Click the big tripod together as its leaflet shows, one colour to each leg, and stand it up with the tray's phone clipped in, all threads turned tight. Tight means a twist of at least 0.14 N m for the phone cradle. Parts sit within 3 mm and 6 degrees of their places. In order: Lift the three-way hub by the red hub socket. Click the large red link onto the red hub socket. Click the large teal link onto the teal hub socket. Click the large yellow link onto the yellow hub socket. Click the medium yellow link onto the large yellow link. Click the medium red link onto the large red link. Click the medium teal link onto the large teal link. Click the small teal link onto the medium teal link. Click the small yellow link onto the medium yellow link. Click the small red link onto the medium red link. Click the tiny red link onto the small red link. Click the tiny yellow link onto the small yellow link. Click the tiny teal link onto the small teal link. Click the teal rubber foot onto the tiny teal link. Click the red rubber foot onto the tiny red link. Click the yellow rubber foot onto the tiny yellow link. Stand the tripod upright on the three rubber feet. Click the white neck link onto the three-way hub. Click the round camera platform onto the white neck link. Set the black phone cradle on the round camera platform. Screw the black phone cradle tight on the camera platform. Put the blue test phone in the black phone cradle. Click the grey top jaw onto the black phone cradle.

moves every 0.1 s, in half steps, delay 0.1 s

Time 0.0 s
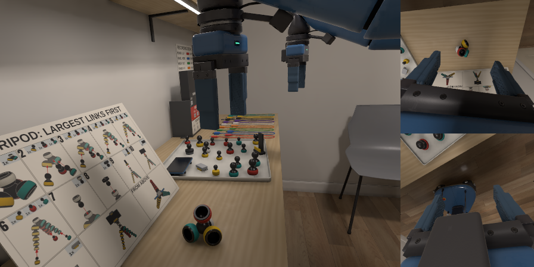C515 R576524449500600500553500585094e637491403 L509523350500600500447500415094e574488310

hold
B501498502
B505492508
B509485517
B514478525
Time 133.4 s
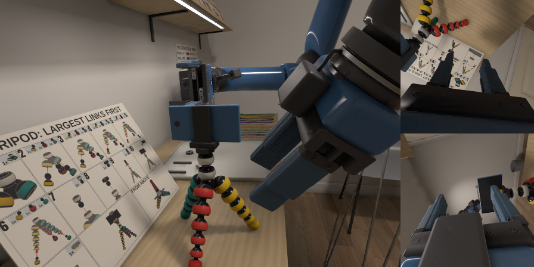C515 R490511389465500406501600499084e590507455 L515532312448577538479532407050e606508338

R502538537523496485488
R502564563538496472500
R502584586551496460487
R502596597559500453500
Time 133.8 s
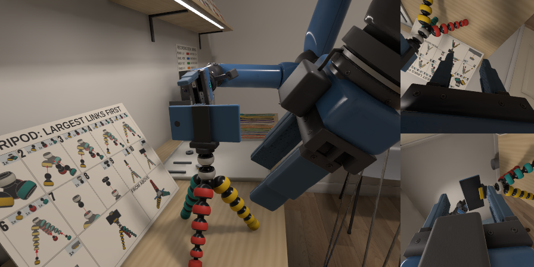C515 R491521399470525408516596521066e589506457 L515532312448577538479532407050e605508338

R502600601562506450492
R504598602562512450500
R506596601562518450492
R506596601563522453500
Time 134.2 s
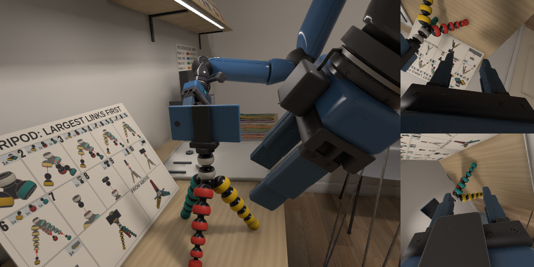C515 R492543421483571432550566556050e582504460 L515532313448577538479532407050e605508338

R506594601566526457493
R508594597564528460500
R508592588560528465500
R507574559542520478500
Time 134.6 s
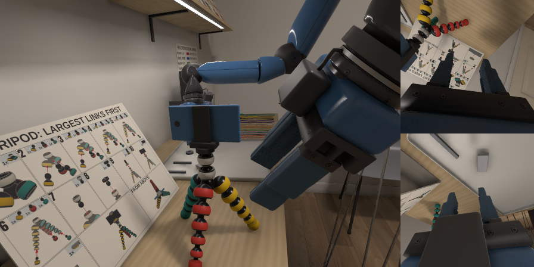C515 R493564443502596474576516563041e573500459 L515532313448577538479532407050e605508338

R505552527522510491500
R505528509511502496500
hold
hold
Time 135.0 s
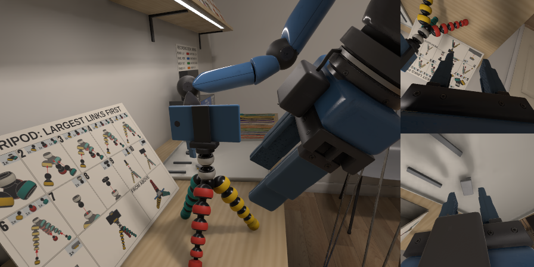C515 R494574449508599489581500558041e567496458 L515532313449577538479532407050e605508338

hold
R500518496500502500500
R502534492500504500500
R504536493
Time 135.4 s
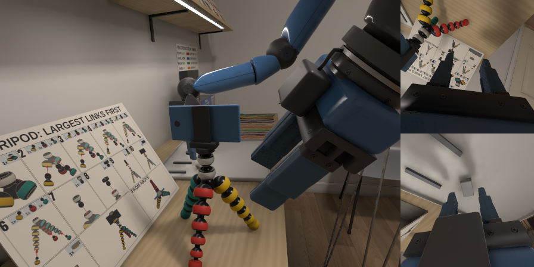C515 R494577449508599489582500558041e566495458 L515532313448577538479532407050e605508338

R504532495
R504524497
R501516498499500502500
R500508500
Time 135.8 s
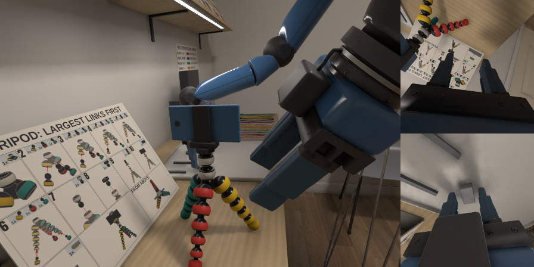C515 R495583448508599489582500557041e564494457 L515532312448577538479532407050e605508338

hold
hold
R501500498500500500460
hold
hold
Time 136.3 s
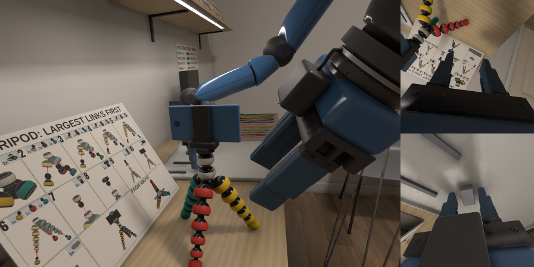C515 R495584447508599489582500557041e564494457 L515532313448577538479532407050e605508338

hold
hold
hold
hold
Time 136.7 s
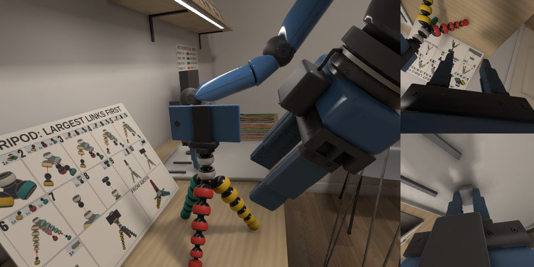C515 R495584447507599489582500557023e564494457 L515532312448577538479532407050e605508338

hold
R500478500
R502454496500496500500
R503428475501468503500
R505410449505436504500
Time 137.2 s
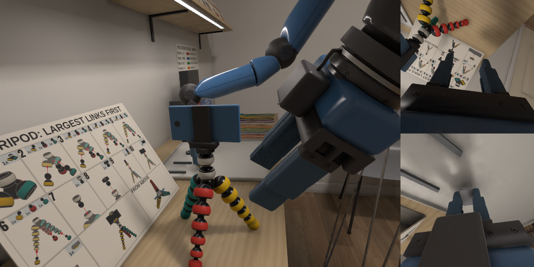C515 R495579447507599489581501558023e566495457 L515532313449577538479532407050e605508338

R507410432506414505500
R505418422505402503500
R505424418505398503500
R505426418506396505500
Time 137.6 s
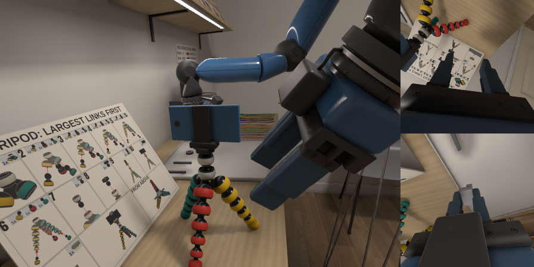C515 R496560434508600497534500594023e570497450 L515532313448577538479532407050e605508338

R506430420506398505500
R506432420506400505500
R506434420507400508500
R506434420509400509500
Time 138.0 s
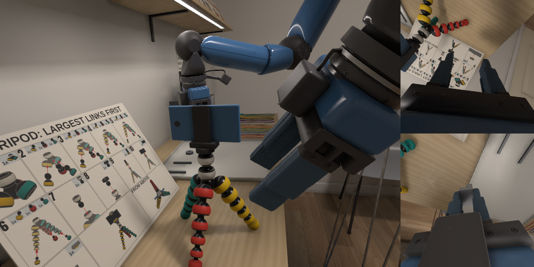C515 R497544416502600506458495590023e570495441 L515532313449577538479532407050e605508338

R506438420511400510500
R504440419513400511500
R504440419515402510500
R504442419518402509500
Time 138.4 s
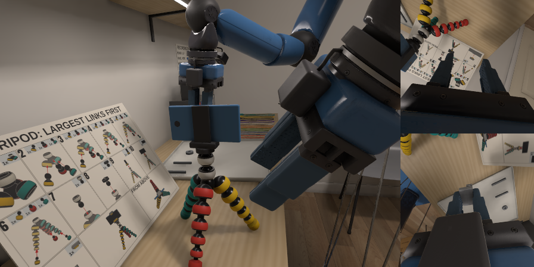C515 R498530398487599510407484534023e571493432 L515532312448577538479532407050e605508338

R505444418522402506500
R505444418525402503500
R506448416530404497500
R504452415535406493500
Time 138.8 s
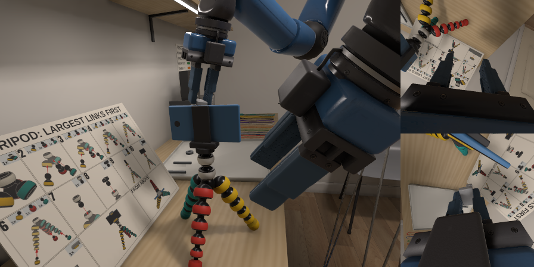C515 R499517379474596512411481459023e571489421 L515532313448577538479532407050e605508338

R504460415537410483500
R504474424539422475500
R502494450531452477500
R502512479520482483500
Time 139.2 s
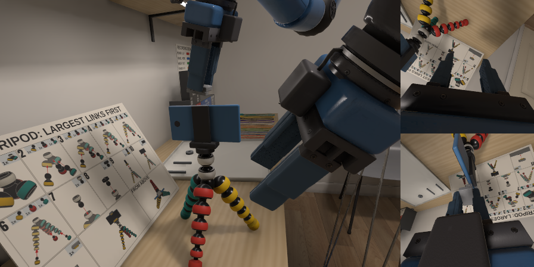C515 R499509361476595522456510411023e566473405 L515532312448577538479532407050e605508338

R502514496
R501504503501500498500
R501500503
hold
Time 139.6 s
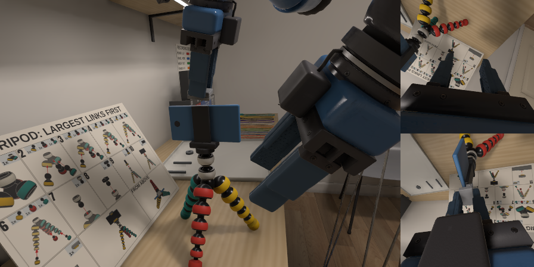C515 R500511358481594529465521409023e564465400 L515532312448577538479532407050e605508338

hold
R503508499500498496500
R504514500500498491500
R503516499
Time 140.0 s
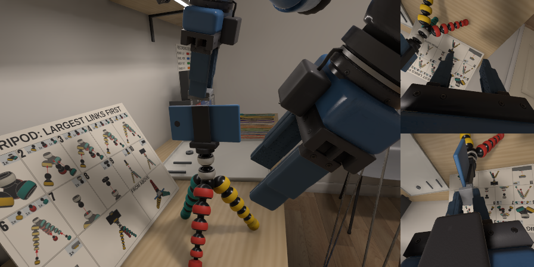C515 R500512358482594529465521409023e564464400 L515532312448577538479532407050e605508338

R500514500
R500508504498500499500
R498502508
R497500510
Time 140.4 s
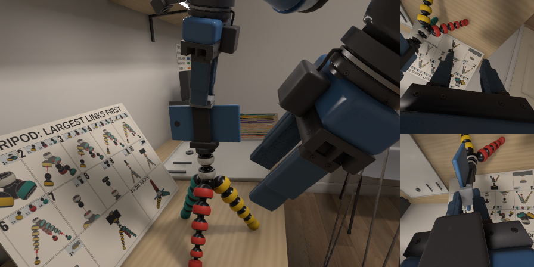C515 R500515358485595528466522408023e563464401 L515532312448577538479532407050e605508338

R496500507498500499500
R497502505487500498500
R500502504474502494500
R499504506469502491500
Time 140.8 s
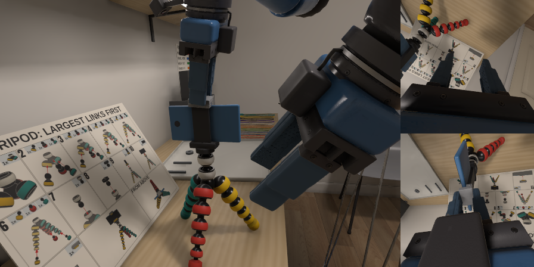C515 R499515360486596524466518408023e563467403 L515532312448577538479532407050e605508338

R499504506470502492500
R502504501482500496500
R502504496
R503508495500500500500
